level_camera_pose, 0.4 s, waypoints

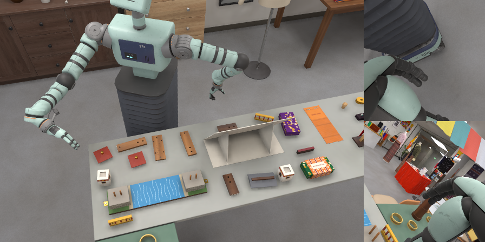R -479 1109 770, 48 86 -19, 65 -49 -59, 76, tips 13 -5 104, 18 84 106, 3 84 105. L 252 1468 1418, 56 82 11, 82 -57 7, 61, tips 13 -2 104, 18 -76 106, 4 -77 105. Base. Camera 1445, 0 78 63, 100 0 0
R380777443548586481565451441076t500500500i500500500m500500500 L563867604556582511582443507061t500500500i500500500m500500500 B500500500

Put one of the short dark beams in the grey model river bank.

R380777443548586481565451442076i500499500 L563867604556582511582443507062 B509504470
